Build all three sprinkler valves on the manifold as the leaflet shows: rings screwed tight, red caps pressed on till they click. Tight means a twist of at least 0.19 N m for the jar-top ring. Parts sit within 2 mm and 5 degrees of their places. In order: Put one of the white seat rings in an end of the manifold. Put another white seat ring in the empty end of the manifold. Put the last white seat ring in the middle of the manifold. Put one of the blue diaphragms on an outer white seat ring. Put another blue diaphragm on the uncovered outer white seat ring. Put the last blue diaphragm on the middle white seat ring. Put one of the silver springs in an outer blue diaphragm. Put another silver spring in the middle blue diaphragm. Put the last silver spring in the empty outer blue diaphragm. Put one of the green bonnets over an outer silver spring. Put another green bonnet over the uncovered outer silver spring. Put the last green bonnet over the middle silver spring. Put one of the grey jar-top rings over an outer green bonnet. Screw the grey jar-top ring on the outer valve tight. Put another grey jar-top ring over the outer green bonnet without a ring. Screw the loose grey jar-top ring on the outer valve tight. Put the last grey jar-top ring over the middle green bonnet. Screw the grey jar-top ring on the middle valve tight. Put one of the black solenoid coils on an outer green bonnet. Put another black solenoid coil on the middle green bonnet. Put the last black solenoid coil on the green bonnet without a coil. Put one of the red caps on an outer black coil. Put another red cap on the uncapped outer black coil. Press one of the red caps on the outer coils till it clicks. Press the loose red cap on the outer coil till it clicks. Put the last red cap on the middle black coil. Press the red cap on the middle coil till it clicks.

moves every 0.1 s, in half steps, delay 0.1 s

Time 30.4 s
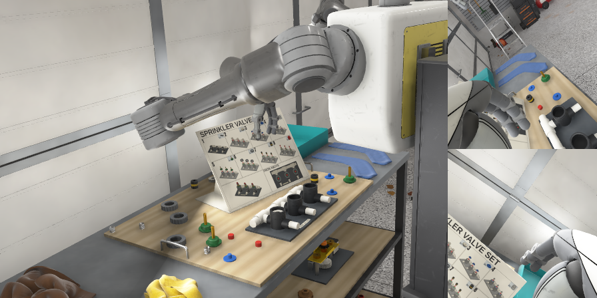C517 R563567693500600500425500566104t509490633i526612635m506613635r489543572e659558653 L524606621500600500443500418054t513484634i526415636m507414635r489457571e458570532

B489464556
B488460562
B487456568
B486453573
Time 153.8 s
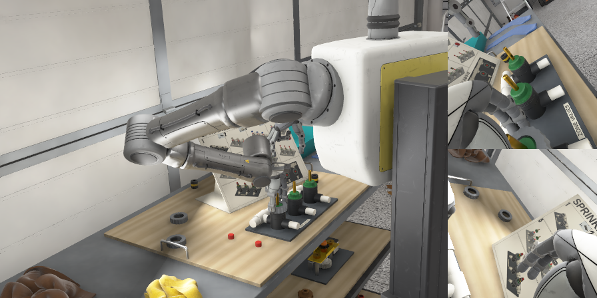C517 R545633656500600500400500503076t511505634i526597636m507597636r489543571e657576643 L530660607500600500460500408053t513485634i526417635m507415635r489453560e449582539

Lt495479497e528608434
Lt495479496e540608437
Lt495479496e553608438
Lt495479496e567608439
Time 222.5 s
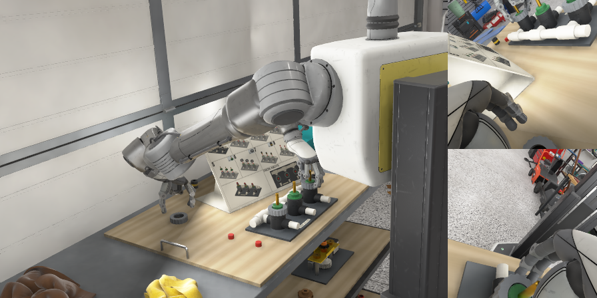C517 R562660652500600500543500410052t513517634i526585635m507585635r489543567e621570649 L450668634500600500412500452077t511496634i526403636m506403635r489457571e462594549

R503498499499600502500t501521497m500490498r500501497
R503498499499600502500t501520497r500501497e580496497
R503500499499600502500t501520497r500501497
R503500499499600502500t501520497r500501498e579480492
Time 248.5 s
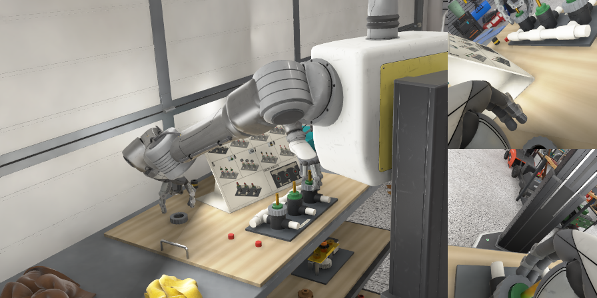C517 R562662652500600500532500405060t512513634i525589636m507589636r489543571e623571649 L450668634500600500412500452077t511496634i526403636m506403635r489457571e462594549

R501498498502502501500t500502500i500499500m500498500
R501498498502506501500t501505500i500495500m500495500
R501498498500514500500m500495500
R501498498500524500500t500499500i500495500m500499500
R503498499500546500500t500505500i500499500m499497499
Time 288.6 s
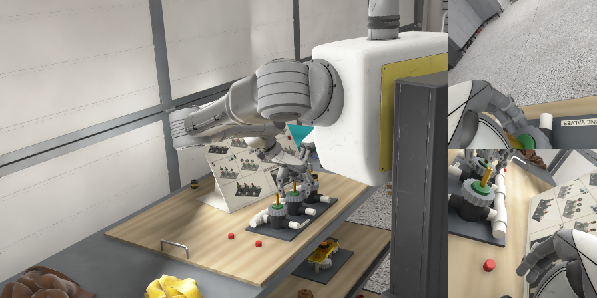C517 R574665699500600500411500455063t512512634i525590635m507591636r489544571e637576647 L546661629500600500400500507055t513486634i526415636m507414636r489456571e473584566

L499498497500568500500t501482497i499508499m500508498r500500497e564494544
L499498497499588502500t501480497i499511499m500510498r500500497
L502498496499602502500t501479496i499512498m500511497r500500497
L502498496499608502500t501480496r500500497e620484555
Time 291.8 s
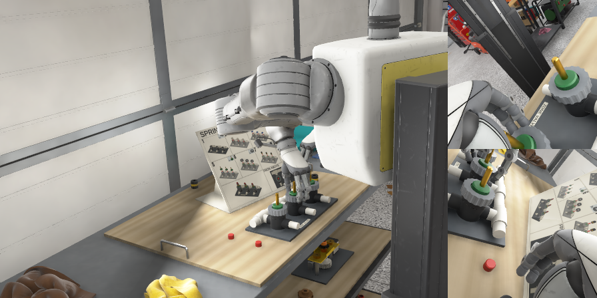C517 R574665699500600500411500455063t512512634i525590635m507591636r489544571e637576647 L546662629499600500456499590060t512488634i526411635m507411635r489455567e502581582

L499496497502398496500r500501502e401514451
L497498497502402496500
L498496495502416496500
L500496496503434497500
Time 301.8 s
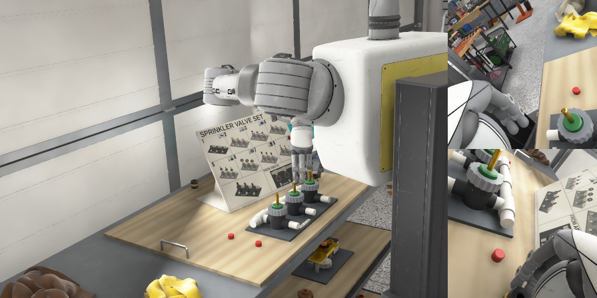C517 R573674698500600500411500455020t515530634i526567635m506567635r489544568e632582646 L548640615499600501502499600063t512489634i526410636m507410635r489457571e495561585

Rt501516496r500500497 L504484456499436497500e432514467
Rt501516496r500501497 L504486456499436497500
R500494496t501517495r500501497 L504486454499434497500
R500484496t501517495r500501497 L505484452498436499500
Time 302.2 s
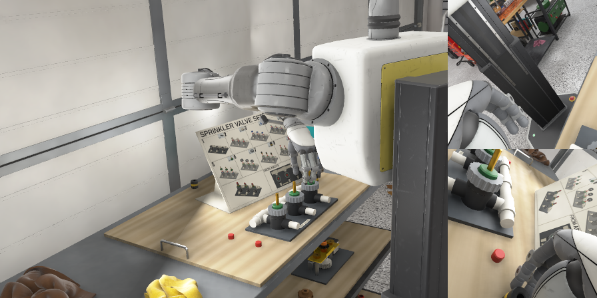C517 R573674698500600500411500455020t515530634i526567635m506566635r489544564e632582646 L549637607499600501458499591063t512489634i526410636m507410635r489457571e481562578

R499470493t501517495r500501497 L505484452499438497500e433498454
R497452486t501516495 L506486455499446497500e442492458
R494442473t501516495r500501498 L505490458499454497500
R489436459t501516495r500501499e544452508 L503494468499468497500
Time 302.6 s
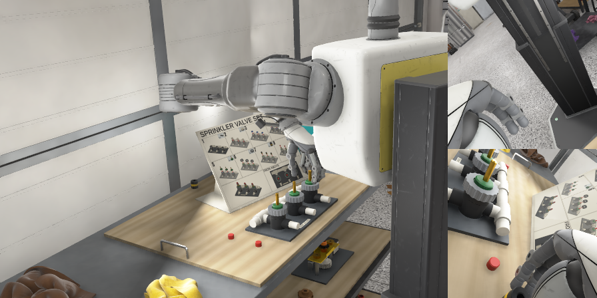C517 R573667697500600500411500455020t515530634i526567635m506566635r489545561e636578647 L551634598499600500425499566063t512489634i526410636m507410635r489457571e468560569

R487438444t500516495 L500500478501478498500
R481436431t500516496 L500500489
R478438419t500516496
R475440411t500516496
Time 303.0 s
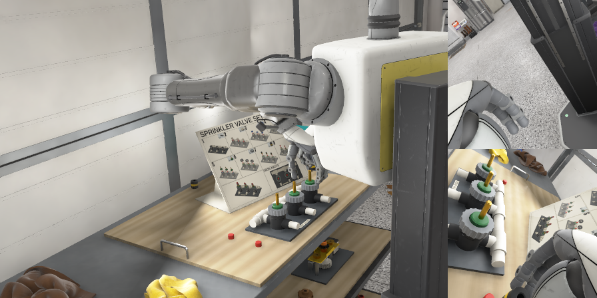C517 R570655685500600501411500455020t515530634i526567635m506566635r489546560e649567648 L551634594500600500417500555063t512489634i526410636m507410635r489457571e462559565

R473444406t500517495e526450500
R472450403t500517495
R473454406t500517495
R475462416t500516495
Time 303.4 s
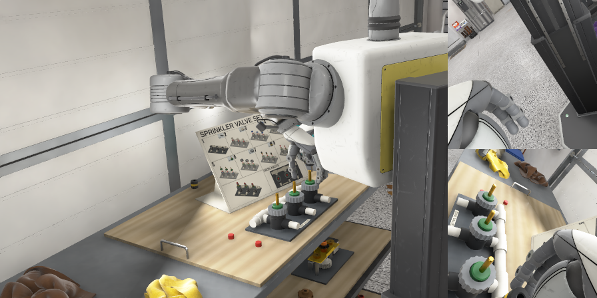C517 R565645669500600501411500455020t515530634i526566635m506566635r489546560e656556647 L551634594500600500417500555063t512489634i526410636m507410635r489457571e462560565

R479472428t500516495
R485484448t500516495
R491492466t500516496
R495496481t500516496
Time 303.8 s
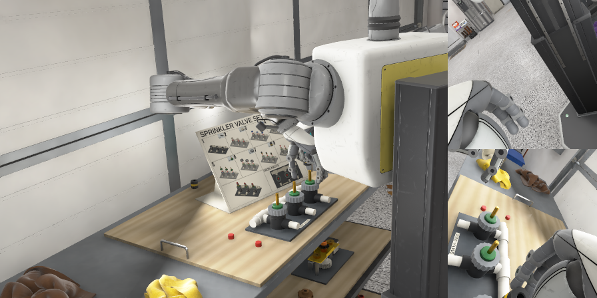C517 R560639653500600501411500455020t515530634i526566635m506566635r489546560e658551647 L551634594500600500417500555063t512489634i526410636m507410635r489457571e462560565

Rt500516496
Rt500517495
Rt500517495
Rt499517495
Rt499516495
R499500497t499516495
Rt499516495
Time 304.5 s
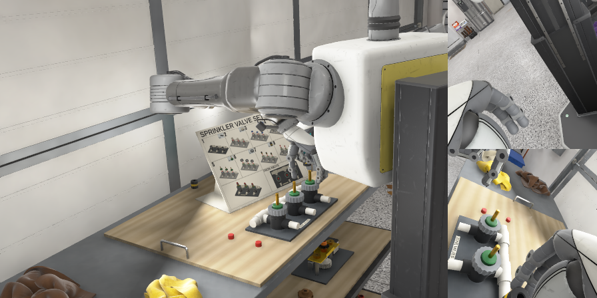C517 R560639652500600500411500455020t515530634i526566635m506566635r489546560e658551647 L551634594500600500417500555063t512489634i526410636m507410635r489457571e462560565

Rt499516495
Rt499516496
R500498496t499516496
Rt499516496
R502502494t499517495
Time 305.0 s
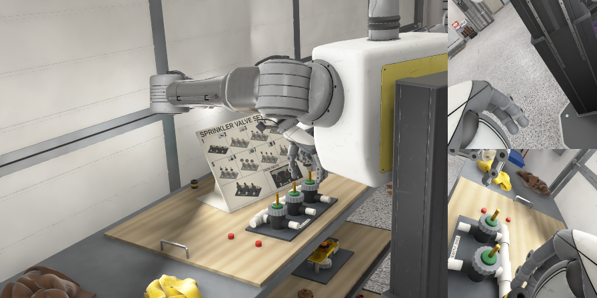C517 R560639652500600500411500455020t515530634i526566635m506566635r489546560e658551647 L551634594500600500417500555063t512489634i526410636m507410635r489457571e462560565

R509508495t499517495m501492496
R511512494t499517495
R509514495t499517495
R504514495t499517496m499492497
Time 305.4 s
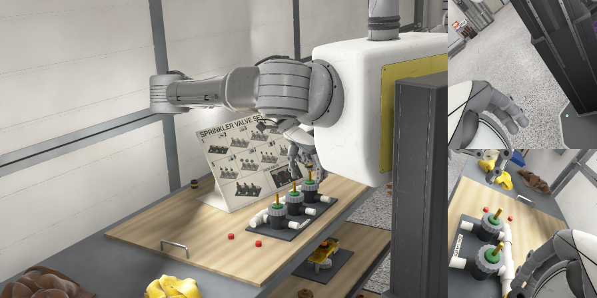C517 R561641652500600500411500455020t515530634i526566635m507566635r489546560e659552646 L551634594500600500417500555063t512489634i526410636m507410635r489457571e462560565

R502514496t499517495
R499516497t499517495
R499520497t499516495
R499524497t499516495e488514503
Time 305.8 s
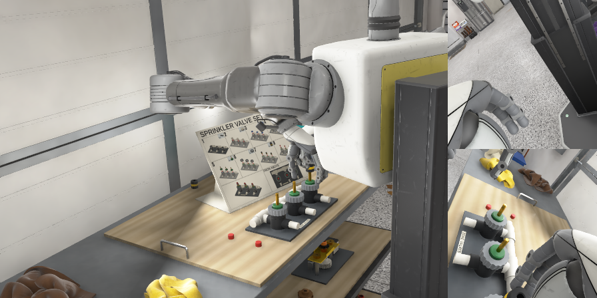C517 R562644652500600500411500455020t515530634i526566635m507566635r489546560e659554646 L551634594500600500417500555063t512489634i526410636m507410635r489457571e462560565

R499530497t499516495e483518504
R500530496t499516495e486518503
R500524496t498516496
R502514496t498516496
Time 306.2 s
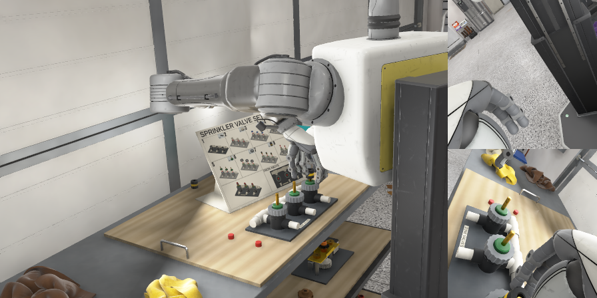C517 R562651652500600500411500455020t515530634i526566635m507566635r489546560e657557647 L551634595500600500417500555063t512489634i526410636m507410635r489457571e462560565

R499504497t498516496
Rt498517495
Rt498517495
Rt498517495
Rt499509498i499496499m500496498
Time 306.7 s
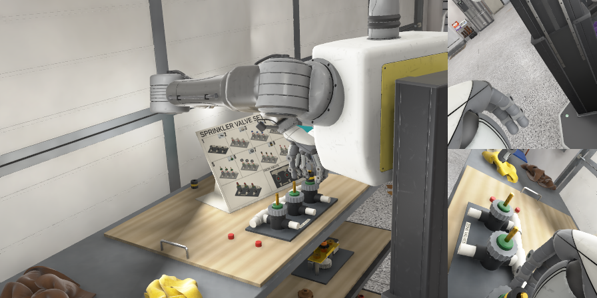C517 R562653652500600500411500455020t515530634i526566635m507566635r489546560e657558647 L551634594500600500417500555063t512489634i526410636m507410635r489457571e462560565

R499498497500498500500t500499500i500499500m500499500
Ri500501500m500501500
hold
R500496496t500500499i500501500m500501500
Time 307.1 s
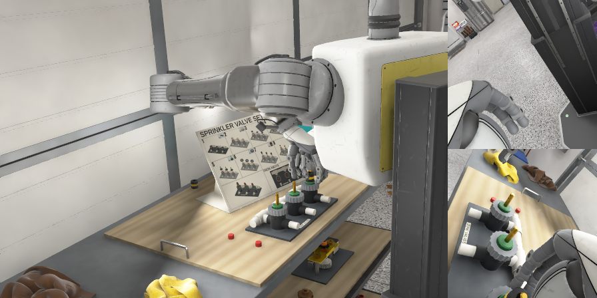C517 R562653652499600500411499454023t515528634i526567635m507567635r489546560e656558647 L551634594500600500417500555063t512489634i526410636m507410635r489457571e462560565

R500494496t500499500i500501500m500501500
R499486497t499496500i500506500m500505500
R499472497i500506500m500507500r500498505
R499464497500502500500t500498500r500499506
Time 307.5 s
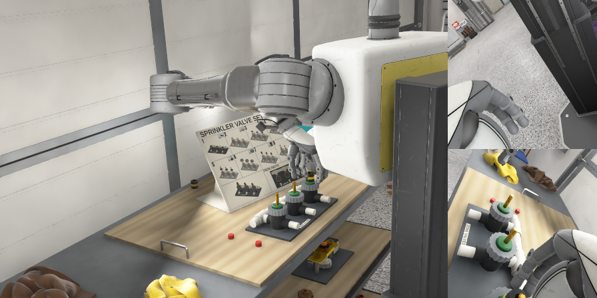C517 R562651652500600500411500454029t514526634i526571635m507570635r489546560e657558647 L551634594500600500417500555063t512489634i526410636m507410635r489457571e462560565

R499464497500504500500t500501500r500499506
R489468500501510498500t500502500r500499506
R475468502501520498500
R460464507500534500500r500499503
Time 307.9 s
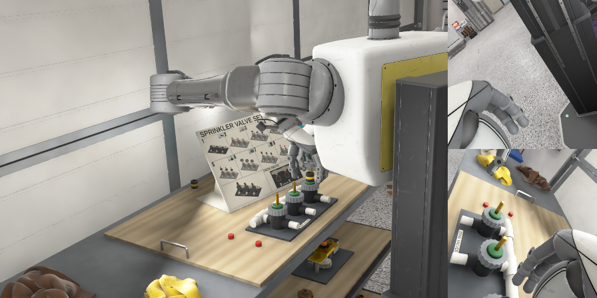C517 R561645652500600500410500457033t514525634i526574635m507575636r489544568e658554647 L551634594500600500417500555063t512489634i526410636m507410635r489457571e462560565

R450460509500544500500r500500502
R446458510500548500500r500500501
R449462509502544501500
R458472506501534503500
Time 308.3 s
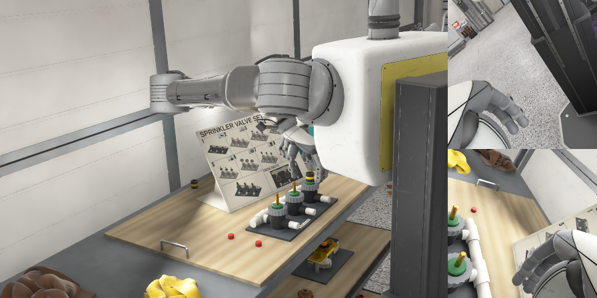C517 R552638655501600500401501485032t515526634i526574635m507575636r489544571e655551648 L551634594500600500417500555063t512489634i526410636m507410635r489457571e462560565

R470480505501524503500e483514504
R482490501502514501500
R492494499
hold
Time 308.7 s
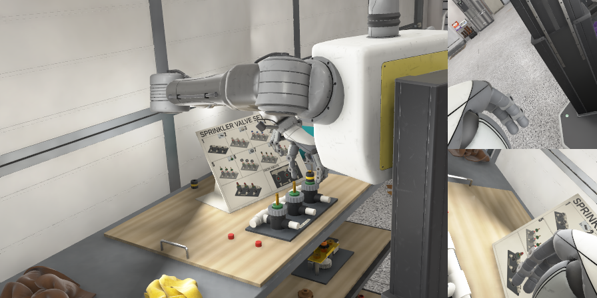C517 R545633656500600500400500504032t515526634i526574635m507575636r489544571e653553648 L551634594500600500417500555063t512489634i526410636m507410635r489457571e462559565

hold
hold
B500499502
B498495507
B497489514
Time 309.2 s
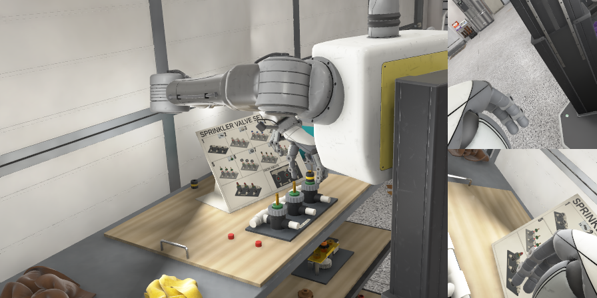C517 R545633656500600500400500504032t515526634i526574635m507575636r489544571e653553648 L551634594500600500417500555063t512489634i526410636m507410635r489457571e462559565

B495482522
B494476530
B492471537
B491465544
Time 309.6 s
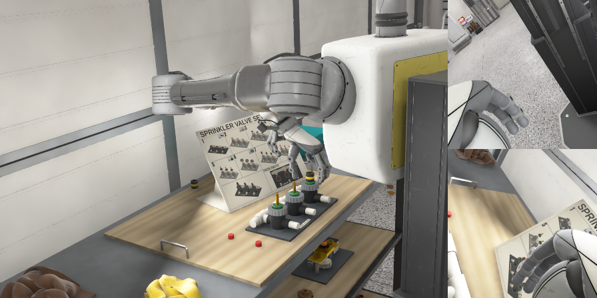C517 R542633655500600500400500498032t515526634i526574635m507575636r489544571e651553654 L552634594500600500413500550063t512489634i526410636m507410635r489457571e466559559

B489460551
B489455558
B488451564
B487446569
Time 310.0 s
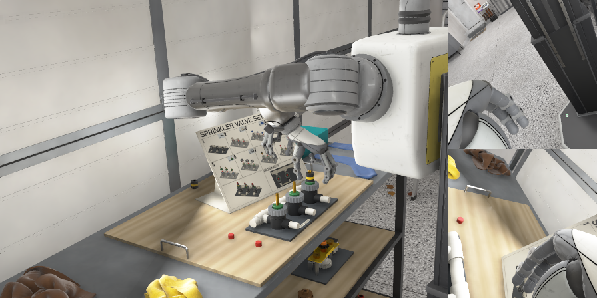C517 R537633652500600500401500483032t515526634i526574635m507575636r489544571e645553666 L556634593500600500407500537063t512489634i526410636m507410635r489457571e475559546

R501500498 B486442573
B486439577
B486437581
B486435584
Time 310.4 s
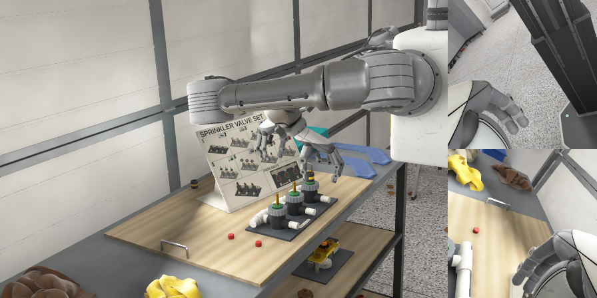C517 R531633646500600500407500463032t515526634i526574635m507575636r489544571e633553683 L561634592500600500401500517063t512489634i526410636m507410635r489457571e492559530

B485433586
B485431587
B485431587
B485431587
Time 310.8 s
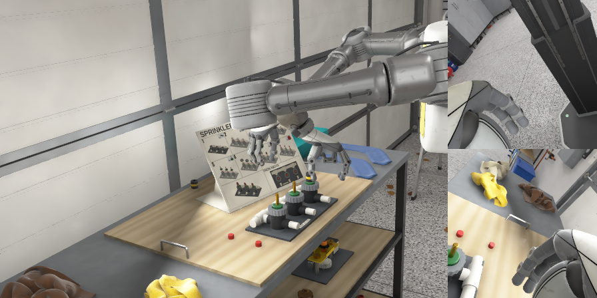C517 R524633638500600500419500441032t515526634i526574635m507575636r489544571e614553699 L567634593500600500400500492063t512489634i526410636m507410635r489457571e516559516

B485432586
B485433585
B486436582
B486438579
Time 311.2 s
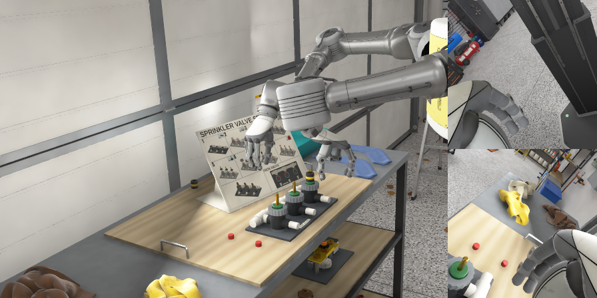C517 R521633629500600500436500423032t515526634i526574635m507575636r489544571e593553710 L573634596500600500405500468063t512489634i526410636m507410635r489457571e543559508

B486441576
B487444571
B488448566
B488452561
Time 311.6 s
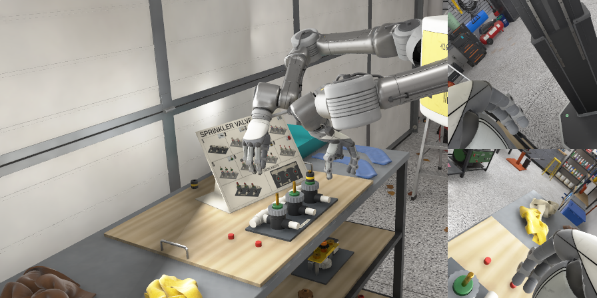C517 R519633621500600500453500412032t515526634i526574635m507575636r489544571e571553714 L577634599500600500414500450063t512489634i526410636m507410635r489457571e567559507

B489458555
B491462548
B492468541
B493473534
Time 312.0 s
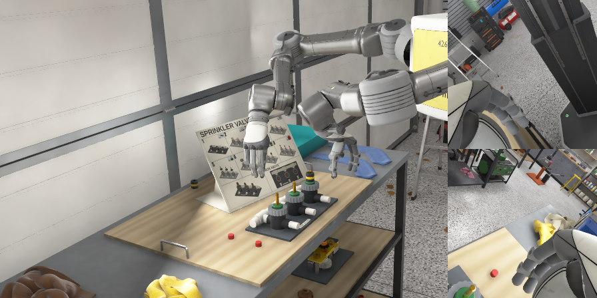C517 R519633613500600500470500405032t515526634i526574635m507575636r489544571e555553715 L580634603500600500424500434063t512489634i526410636m507410635r489457571e585559509

B494480527
B496485519
B497492511
hold
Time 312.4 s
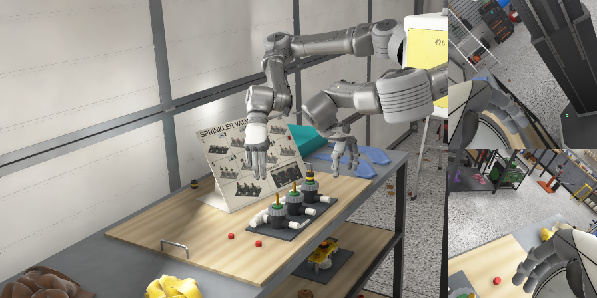C517 R520633610500600500478500403032t515526634i526574635m507575636r489544571e547553714 L581634604500600500430500428063t512489634i526410636m507410635r489457571e594559512

hold
hold
hold
hold
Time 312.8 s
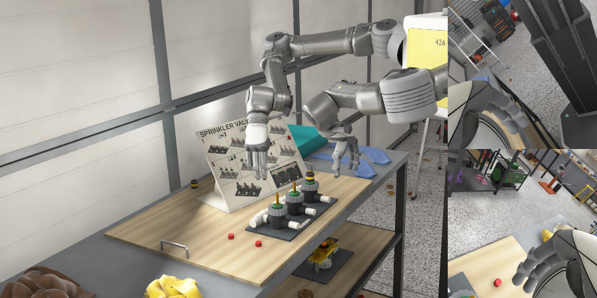C517 R520633609500600500478500402032t515526634i526574635m507575636r489544571e547553714 L582634604500600500431500428063t512489634i526410636m507410635r489457571e595559512

E494499
E473499
E444499
E419499
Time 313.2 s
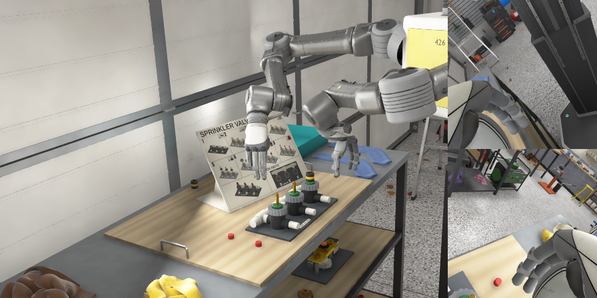C517 R520633610500600500478500402032t515526634i526574635m507575636r489544571e547553714 L582634604500600500431500428063t512489634i526410636m507410635r489457571e595559512

E412499
E427499
hold
hold
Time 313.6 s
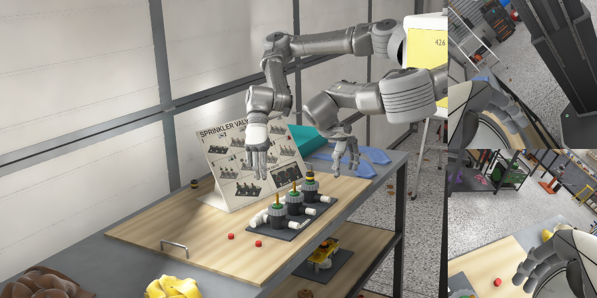C517 R520633609500600500478500402032t515526634i526574635m507575636r489544571e547553714 L582634604500600500431500428063t512489634i526410636m507410635r489457571e595559512

hold
hold
hold
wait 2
R498490502500502500500t500497500i500504500m500503500 L491502494500496500500t501497500i500503500m500503500
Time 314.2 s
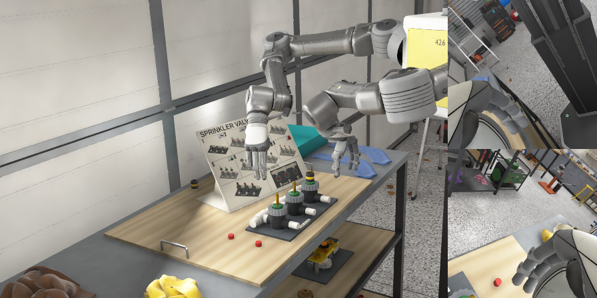C517 R520633609500600500478500402032t515526634i526574635m507575636r489544571e547553714 L582634604500600500431500428063t512489634i526410636m507410635r489457571e595559512

R491482506500506500500t499494500i500507500m500507500 L475506489500490500500t501493500i500507500m500506500
R478480511500510500500t499494500i500507500 L454516483500478500500t502491500i500509500m500509500
R467484517500516500500 L436526477500470500500t502489500i500510500m500511500
R452486526500520500500 L420536472500462500500t500499500i500501500m500501500e509524494
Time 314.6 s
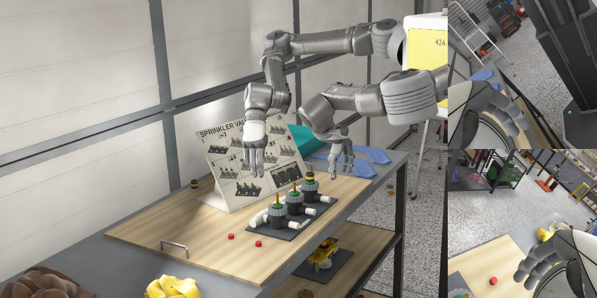C517 R517631611500600500475500403043t514521634i526580636m507581636r489544571e547552715 L576635603500600500437500423051t513483634i526416636m507416635r489457571e596561511

R440490533500526502500 L410542470500454502500t500493499i500504499m500503499r500500499e507522496
R423494541500532502500 L407544468500450502500t500501500i500503500m500502500r500500501e506524499
R410498548500536500500 L409544468500448502500t500497500i500504500m500504500e506528501
R402498551500540500500 L410544470498446502500i500500501m500500501r500500501e502526508
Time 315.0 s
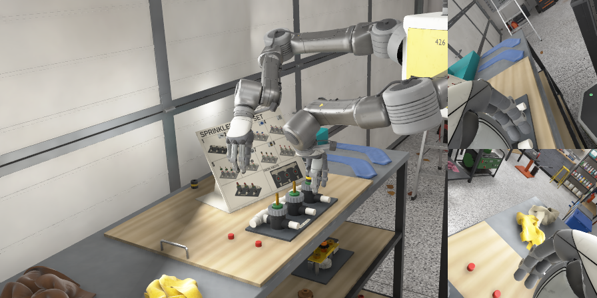C517 R504629618500600500457500410046t514520634i526582636m507582636r489544571e549551718 L558644597501600500463500407038t514476634i526422635m507421635r489457571e597565510

R402498551500540502500 L412544470498446502500t501491499i500503499m500503499r500500498e499526513
R403502553500540502500 L411544468501448504500t500499500i500501500m500502500r500500499e495530517
R403502553500538502500 L409546468501448504500t500498500i500503500e493528524
R407504552502536502500 L410548470500450502500t500493499i499505499m500504499r500500498
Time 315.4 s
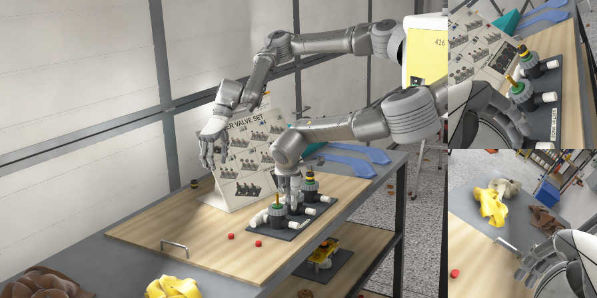C517 R483630629501600500434500425046t514520634i526582636m507582636r489544571e549553718 L538653590501600500500500400031t515472633i526425635m507424635r489457570e597571512

R413506553502534502500 L414546471498452502500t500501500i500499500m500500501r500500501
R419506554500532502500 L425540475499460504500i500498500m500499500
R427506552501528504500 L438534478499468504500t499505501m500498501
R437504552501524504500 L456528485501478504500
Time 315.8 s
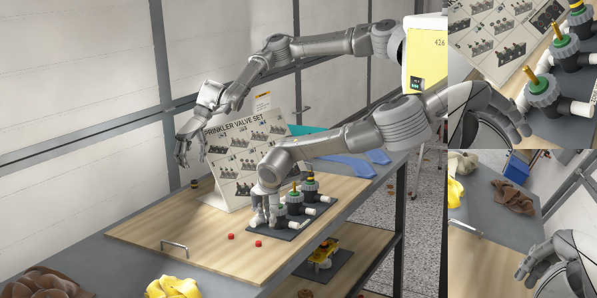C517 R464631640501600500417501444046t514520634i526582635m507582636r489544571e547555714 L520663585501600500533499406030t515472633i525425635m507425635r489457571e595577520

R447506548500520502500e490510473 L474518491500486502500
R453506547500516502500 L491508496498492502500
R457506548502514502500
R466508550502512502500
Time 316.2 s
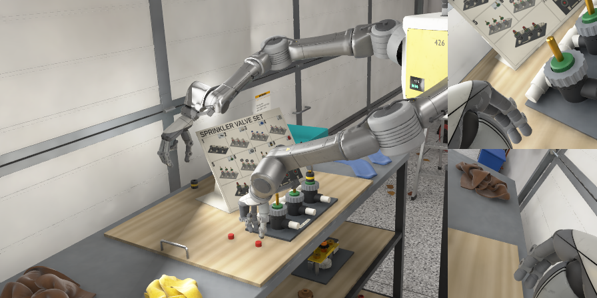C517 R451633651501600499410500457046t514520634i526582635m507582636r489544571e545557710 L513668582501600500544500410033t515474634i525425635m507424636r489457571e594580524

R470508553500510502500
R477510554500508502500
R484510552
R493510553
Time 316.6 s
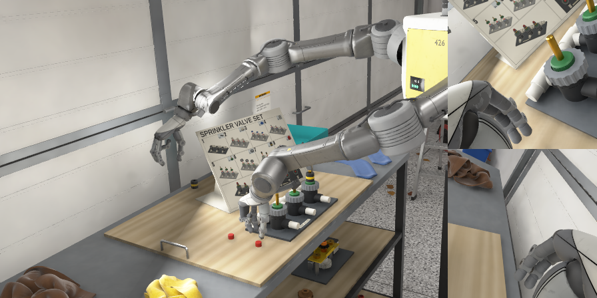C517 R445635661501600499407500463046t514520634i526582635m507582636r489544571e545559708 L513668582500600500544500410033t515474634i525425635m507424636r489457571e594580524

R497510554
R503512554
R508512556500498502500e504504507
R514514558500496500500e509504512
